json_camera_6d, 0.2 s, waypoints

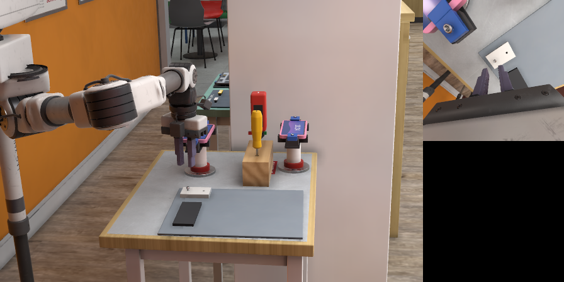R -66 52 1718, 4 95 30, 88 11 -46, 22. Base. Camera 665, -3 -95 -30
{"arm": {"position": [-0.066, 0.052, 1.718], "rotation": [0.477, -0.284, 0.832, 0.878, 0.113, -0.465], "gripper": 0.022}, "base": [0.000, 0.000, 0.000]}

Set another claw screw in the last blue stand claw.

{"arm": {"position": [-0.065, 0.080, 1.721], "rotation": [0.595, -0.259, 0.761, 0.803, 0.145, -0.578], "gripper": 0.022}, "base": [0.000, 0.000, 0.000]}
